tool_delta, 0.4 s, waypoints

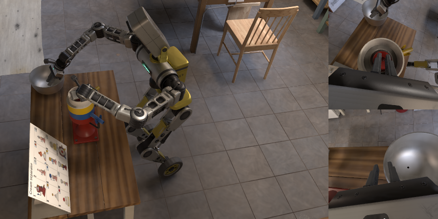R -595 1484 1445, -53 80 -28, -46 0 89, 26. L -344 1307 1198, -30 74 60, 89 0 45, 12. Base. Camera 1643, 7 76 65, 100 -9 0

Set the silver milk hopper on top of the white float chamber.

R465500541499500500500 L500500500500500500497 B500500500
